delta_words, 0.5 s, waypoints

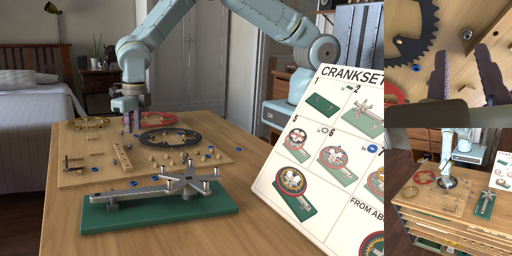R -153 255 867, 0 100 -1, -46 0 -89, 28. Base. Camera 1156, 0 29 96, 100 -1 0

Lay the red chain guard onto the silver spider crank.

R left 52 down 11 away 186 cw 26 B500500500
